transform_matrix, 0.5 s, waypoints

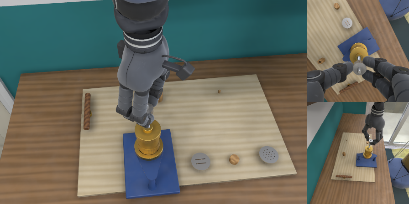R 740 -54 1062, 0 -1 -100, -54 84 0, 17, tips 0 -20 176, 15 19 178, -15 19 178. Camera 424 88 1551, 53 -26 -81, -46 -89 -1
matrix: -0.841 -0.541 -0.001 0.740 -0.541 0.841 -0.007 -0.054 0.005 -0.005 -1.000 1.062; gripper: 0.017; thumb: 0.000 -0.020 0.176; index: 0.015 0.019 0.178; middle: -0.015 0.019 0.178

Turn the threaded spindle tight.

matrix: -0.939 0.344 -0.003 0.737 0.344 0.939 -0.012 -0.055 -0.001 -0.012 -1.000 1.062; gripper: 0.002; thumb: 0.000 -0.010 0.172; index: 0.015 0.011 0.175; middle: -0.015 0.011 0.175
